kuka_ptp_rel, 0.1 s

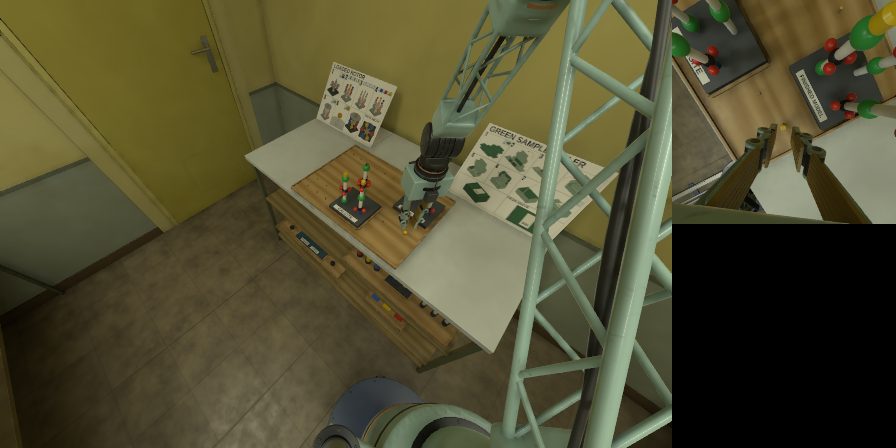R joints -20 41 121 -1 19 -14, 642 222 86, 0 0 -100, 56 -83 0, 29. Torso joints 163. Base. Camera 47 241 784, 54 25 -80, 42 -91 0

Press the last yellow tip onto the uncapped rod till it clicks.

PTP_REL {A1 0.01, A2 0.82, A3 0.20, A4 -0.02, A5 -1.10, A6 0.02}
